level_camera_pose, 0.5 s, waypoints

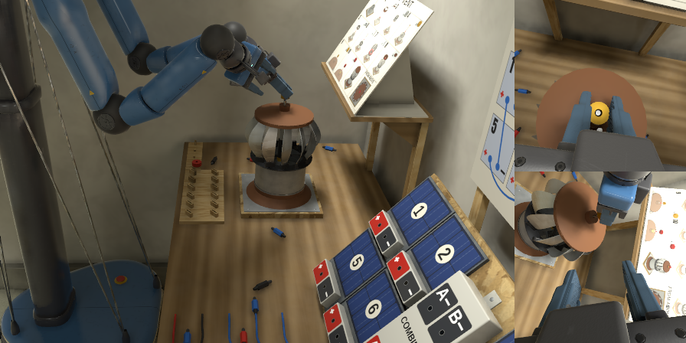R 33 445 1268, 48 59 65, 46 -80 39, 52. L 107 533 1432, 70 71 5, 6 0 -100, 23. Base. Camera 893, 2 49 87, 100 -4 0
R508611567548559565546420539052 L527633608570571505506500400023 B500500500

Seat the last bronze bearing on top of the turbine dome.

L527636608567574504506500400000
